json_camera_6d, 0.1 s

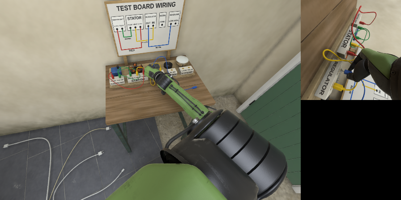R 18 -204 804, 22 -55 81, -97 -21 12, 1, tips 14 34 125, 16 56 127, 7 45 64, -10 43 57. Base. Camera 613, 0 -58 -81
{"arm": {"position": [0.018, -0.204, 0.804], "rotation": [-0.106, 0.808, 0.580, -0.970, -0.213, 0.119], "gripper": 0.001, "thumb": [0.014, 0.034, 0.125], "index": [0.016, 0.056, 0.127], "middle": [0.007, 0.045, 0.064], "ring": [-0.010, 0.043, 0.057]}, "base": [0.000, 0.000, 0.000]}

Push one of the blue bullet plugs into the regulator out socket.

{"arm": {"position": [0.018, -0.202, 0.807], "rotation": [-0.105, 0.808, 0.579, -0.970, -0.211, 0.119], "gripper": 0.000, "thumb": [0.016, 0.044, 0.122], "index": [0.018, 0.045, 0.123], "middle": [0.007, 0.044, 0.064], "ring": [-0.010, 0.043, 0.057]}, "base": [0.000, 0.000, 0.000]}
